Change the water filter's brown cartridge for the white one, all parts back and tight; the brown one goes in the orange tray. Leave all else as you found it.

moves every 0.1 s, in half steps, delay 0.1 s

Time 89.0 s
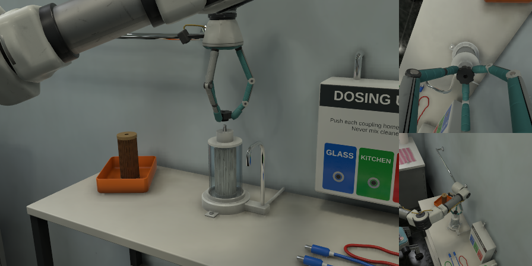C516 R514563490500600499553501585029t500479698i518511699m483511699e508492401

Ri477486491m522485491
hold
hold
R499498499
R499500499
R500504497
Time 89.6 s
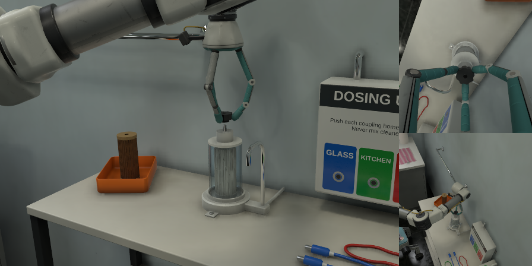C516 R514564490501600500553500585029t500478698i518511699m482510699e508492401

R497506497
R497508497
R497510497i478486491m523487491
R497510497
R497512500
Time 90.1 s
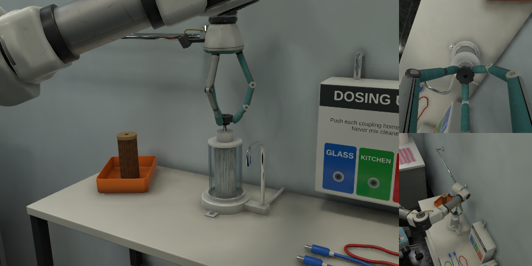C516 R514566490501600500553500585029t500478698i518511699m482510699e508493401

R497510500
R497512500
R496508499
hold
R497502497
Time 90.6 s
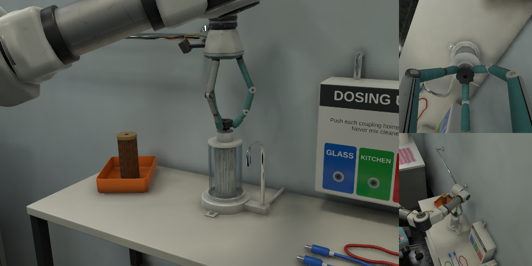C516 R514568490501600500553500585029t500478698i518511699m482510699e508494401

hold
hold
R499502499500544500500
R497502500500588500500
R496502499500624500500
R496500499500640500500e499496499
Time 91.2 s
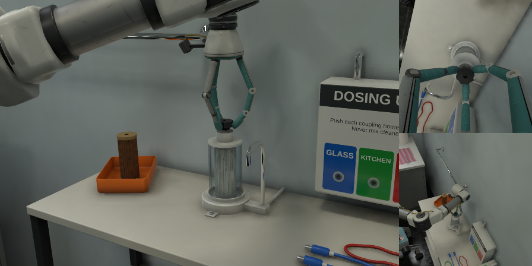C516 R514568490500600500567500574029t500479698i518510699m483511699e508493401

R496502499500646500500
R496502499500648500500
R494500500501648499500t500517495m523485491
R494500500501648499500e497492500
R494502500501648499500
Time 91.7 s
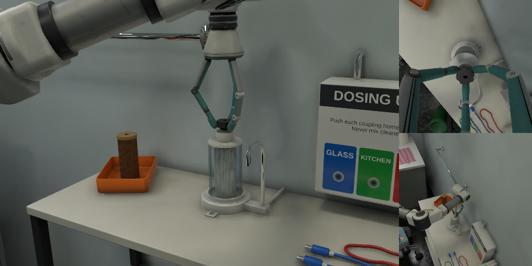C516 R514568490500600500599500487029t500479698i518511699m483511699e507491401

R496502501501648501500
R496502501501646501500
R496500501500646500500e496490501
R496500501500648500500
R496502501500648500500
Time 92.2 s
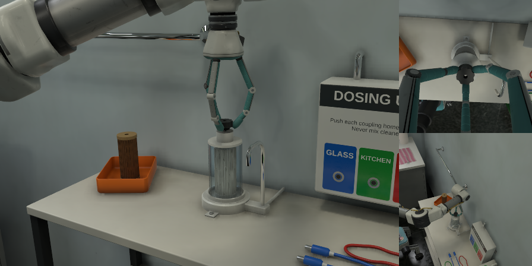C516 R514568490500600500543500410029t500479698i518511699m483511699e506487401

R497502503501648499500
R497502503501648499500e493486504
R497500503501648499500t500516495i476487490m522484490
R499500501500648500500
R499500501500648500500
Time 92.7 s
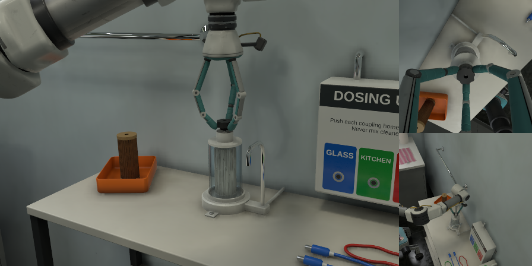C516 R514568490500600500447500415029t500479698i519511699m483511699e504484402

R499500501500648500500e492482506
R499500501501648499500
R499500501501648499500
R499500501501648499500m521484491
R500500500501648499500
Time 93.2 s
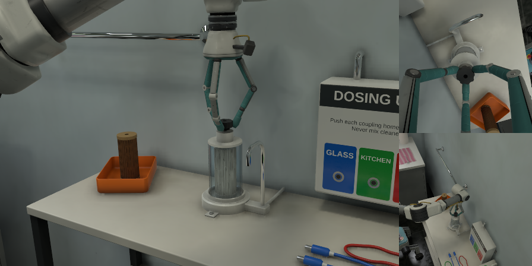C516 R514569490500600500401500489029t500479698i519511699m483510699e501478403

R500500500500648500500e485476510
R500500500500648500500
R499500499500648500500
R499500499501640499500
R499500499501604499500
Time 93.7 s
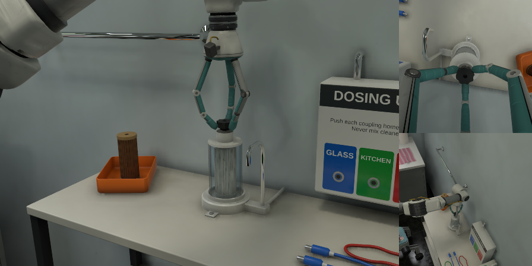C516 R514569490500600499445501584029t500478698i518510698m483510699e497472405

hold
hold
hold
hold
hold
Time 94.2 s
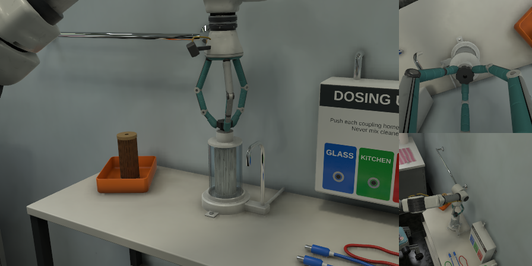C516 R514569490500600500487500599029t500478698i518510698m482509699e495468407

R499496499t500513496i483490494m517490494
R496490499t500504499i494497498m506496498
Rt500499500i501500500m499500500
R496492499500494500500t500499500i501501500m499500500
R496492499500456500500t500498500i501501500m499500500e515522493
R496494499500414500500t500498500i501501500m499501500e525534488
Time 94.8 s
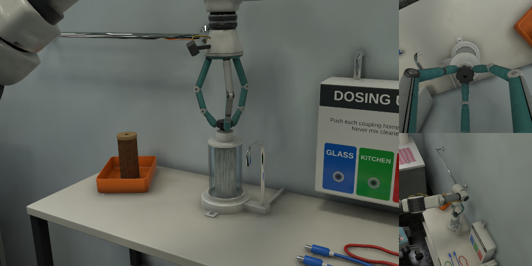C516 R514568490500600500486500599033t500476699i520512699m480511699e494468406

R497496500500380500500t500496500i503501500m497502500
R499498499500366500500t500497500i503501500
R497498497500360500500t500499500m496502500
R496498499500356500500t500499500i502501500m497502500
R496496499500356500500e524540492
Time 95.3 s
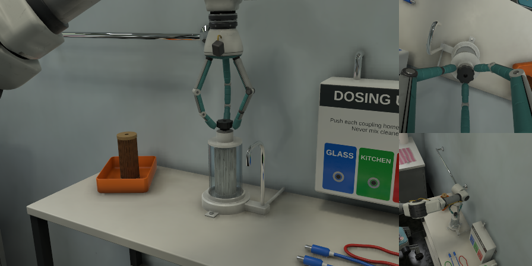C516 R514568490500600500418500557041t500472699i523513699m477513699e499474404

R497496500500356500500t500499501i502501501m499501500
R499498499499356499500t500499501
R499498499500356500500
R496498499500356500500e517534497
R497496500500356500500
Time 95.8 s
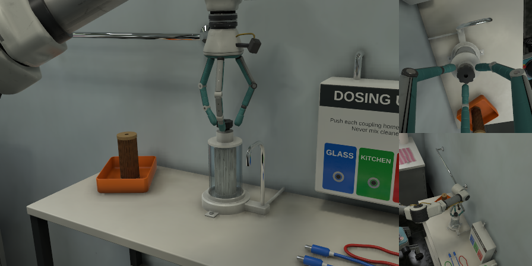C516 R514568490500600500407500463045t500471700i525514700m475514699e502480402

R497496500500356500500
R499496499500356500500
R497496497500356500500e513528496
R497498497500356500500
R496498499500356500500
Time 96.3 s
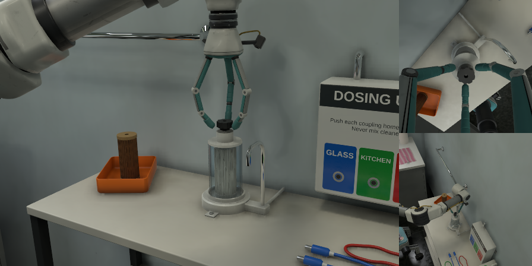C516 R514568490500600500480500402045t500471700i525514700m475514699e504484402

R496498499500356500500
R496498499500354500500e510524498
R497498500500354500500
R499498499500356500500
R499496499500356500500
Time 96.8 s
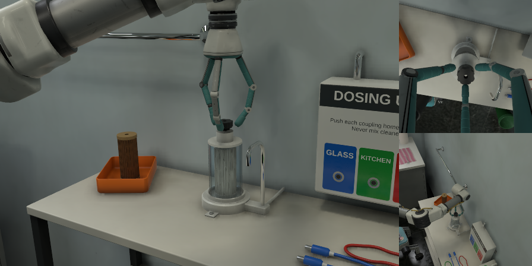C516 R514568490500600500571500430045t500471700i525514700m475514699e506488401

R496496499500356500500e510524498
R496496499500356500500
R496498499500356500500
R499498499500356500500
R497498500500356500500
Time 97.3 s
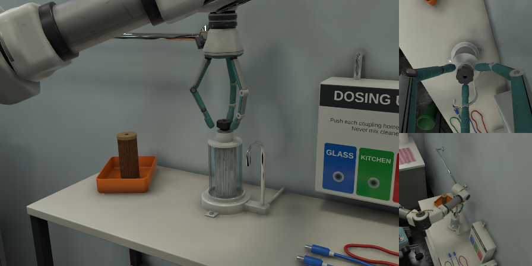C516 R514568490500600500598500521045t500471700i525514700m475514699e507492401

R497496500500362500500e506518503
R496498499500400500500
R496498499500442500500
R497496497
hold
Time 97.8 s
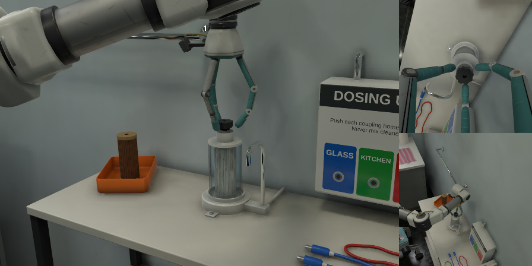C516 R514568490500600500559500580045t500471700i525514700m475514699e508494401

hold
hold
R497498500t500503500i497499500m502499500
R497500500t500505500i495498500m504498500
Rt500505500i495498500
Rt500505500i496497500m504498500
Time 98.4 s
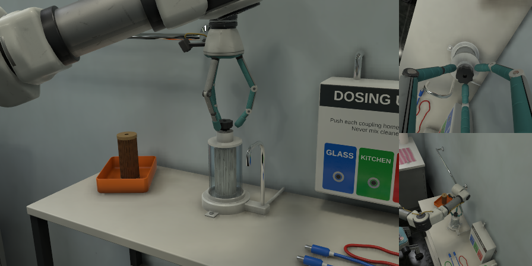C516 R514568490500600500558500582040t500473700i523513700m477513699e508494401

Rt500501500i496497500m504498500
R496498499500506500500i496497500m504498500
R496498499500544500500t500502500i499499500m501500500
R496498499500588500500t500511497i489494496m510494497
R496498499500624500500t500519494i479489492m520487492
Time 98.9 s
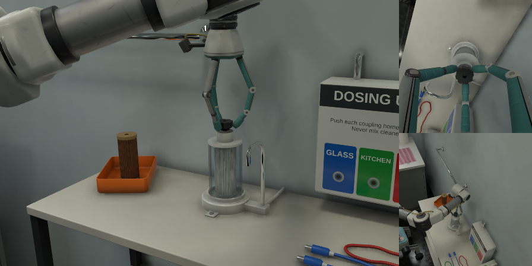C516 R514568490500600500562500578033t500476700i519510700m480512700e508494401

R497496500500640500500t500523492i471485488m527482488e497492503
R497496500500646500500
R497496500500648500500t500520493
R497496500501650499500i473486488e497492500
R496496499501650499500
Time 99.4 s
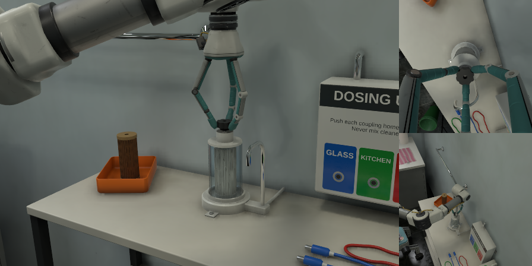C516 R514568490500600500600500499029t500479699i517510699m481512699e507491401

R496496499501650499500
R496496499500650500500
R496494499500650500500e496488504
R496496499500650500500
R496494499500650500500i472486488m526481488
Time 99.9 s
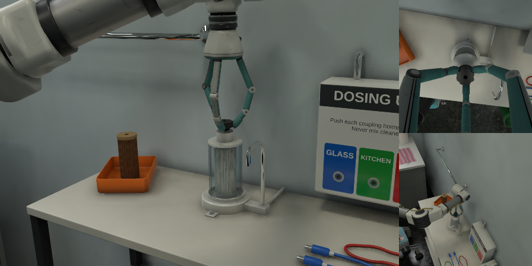C516 R514568490500600500551500414029t500480698i518510699m482512699e506488401

R496496499501648499500
R494494500501648499500e493486504
R494496500501648499500
R496496501500650500500
R496494501500650500500
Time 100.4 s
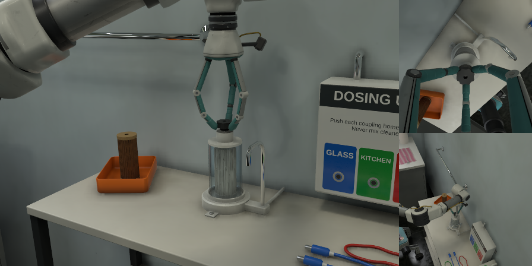C516 R514568490500600500453500412029t500480698i518510699m482512699e504484402

R496494501500650500500t500519494i471487488e492482506
R496496501501650499500
R496496501501650499500
R496494501501650499500
R496494501501650499500e485474507
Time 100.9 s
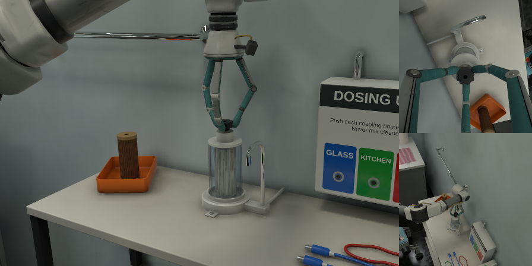C516 R514569490500600499400500494029t500479698i518510699m482512699e502479403

R497494503501648499500
R497496503501648499500i470488488m525481489
R499496501501648499500e482474513
R499496501501650499500
R499496501501642499500
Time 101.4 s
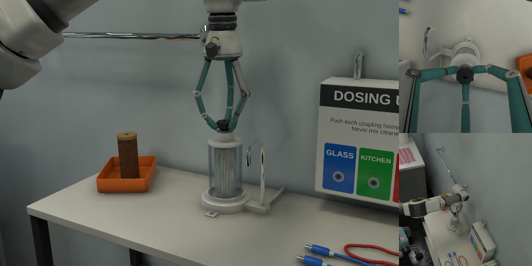C516 R514569490500600500443501582029t500479699i517510699m481511699e498472405

R499494501500604500500
R499494501500560500500
hold
hold
hold
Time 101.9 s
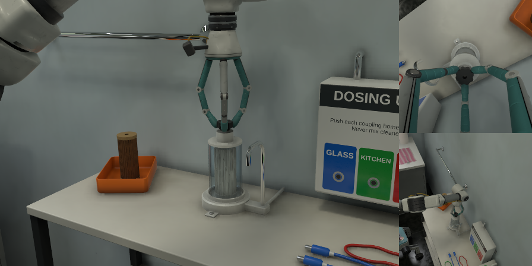C516 R514569490500600499505501600029t500479699i516510699m481510699e494468407

R500496500501500499500
hold
Ri472488488m527483488
Rt500515496i479491492m521487492
R500494500t500505499i493497498m507496498
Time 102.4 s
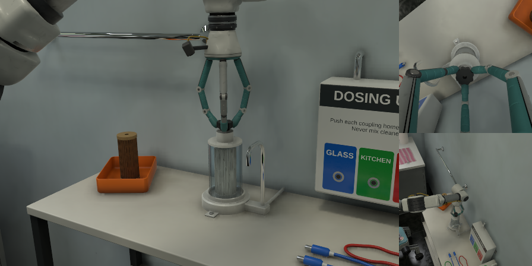C516 R514569490500600500506500600029t500478699i517510699m481510699e494467407

Rt500499500i501500500m499500500
Rt500499500i501501500m499501500
R499494499500492500500t500499500i501501500m498501500
R499494499500454500500t500499500i501502500m498501500
R497496497500410500500t500496500i505504500m496502500
R497498497500376500500t500494500i506503500m496503500e531542485
R496498499500360500500
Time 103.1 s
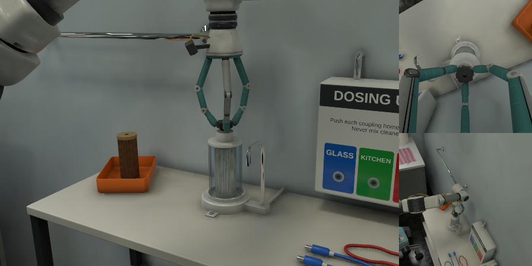C516 R514568490500600500494500600036t500475699i520512699m478512699e495469406

R497498500500354500500t500499500
R497498500500352500500
R497498500499352499500e525542491
R497496497499352499500
R497496497500352500500
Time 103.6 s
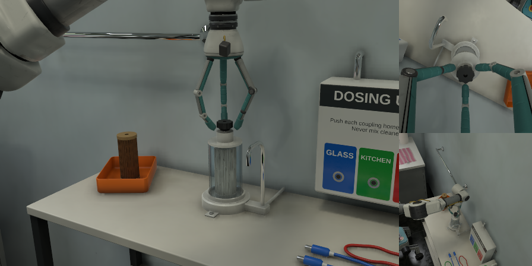C516 R514568490500600500410500544045t500471699i525515699m475514699e500476403

R497496497500350500500
R497498497500350500500
R497498500500350500500e515532495
R497496500500352500500
R497498500500352500500
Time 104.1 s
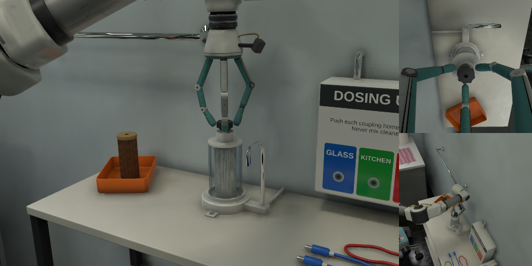C516 R514568490500600500416500446045t500471699i525515699m475514699e503482402

R497496500500352500500
R496496499500350500500e513528496
R496496499500350500500
R497498497500350500500
R497498497500352500500
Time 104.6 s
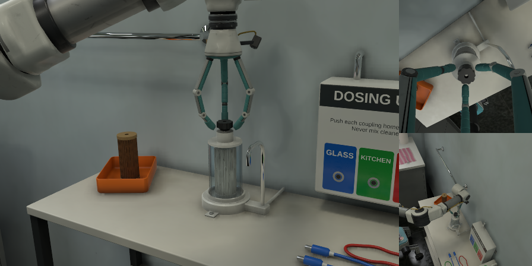C516 R514568490500600500502500400045t500471699i525515699m475514699e505486401

R497498500500352500500e510524498
R497496500500352500500
R497498497500350500500
R497496497500350500500
R496496499500350500500e507520498
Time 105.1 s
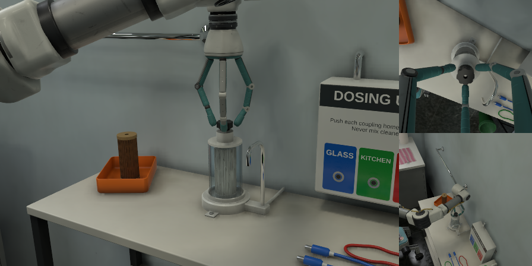C516 R514568490500600500586500450045t500471699i525515699m475514699e507490401

R497498500500352500500
R497498500500352500500
R499496499500352500500
R496496499500358500500e506516500
R496496499500396500500
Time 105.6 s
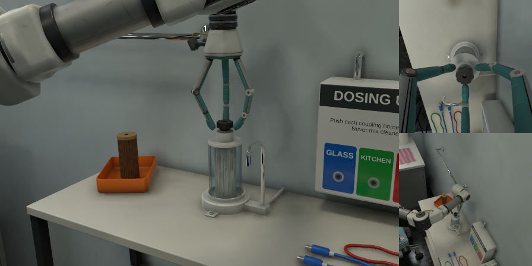C516 R514568490500600500588500547045t500471699i525515699m475514699e508492401

R496498499500440500500
hold
hold
hold
R499498499
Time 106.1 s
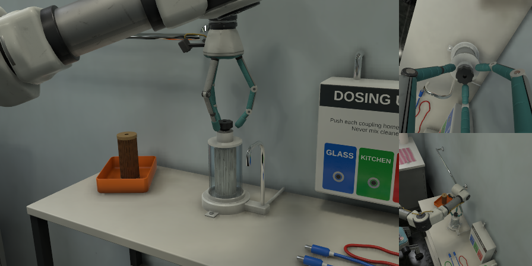C516 R514568490500600500558500582045t500471699i525515699m475514699e508494401

hold
Rt500502500i498499500m502499500
Rt500505500i496497500m504498500
R496500499
Rt500505500i496497500m504498500
Rt500505500i496498500m504498500
